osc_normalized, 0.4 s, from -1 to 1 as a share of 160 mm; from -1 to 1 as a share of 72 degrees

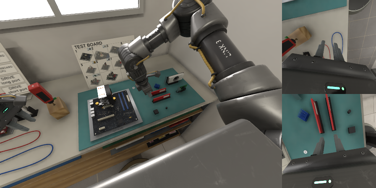R 484 -212 91, 1 -35 -94, -100 -2 0, 32. L 430 331 188, 0 -1 -100, -93 37 0, 27. Base. Head -20 51. Camera 122 -27 571, 59 -22 -77, -35 -94 0

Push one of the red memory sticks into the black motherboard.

[-0.091, -0.329, -0.132, -0.065, -0.003, -0.002, 0.53, 0.000, 0.000, 0.000, 0.000, 0.000, 0.000, 0.50, 0.000, 0.000, 0.000, 0.000, 0.000]
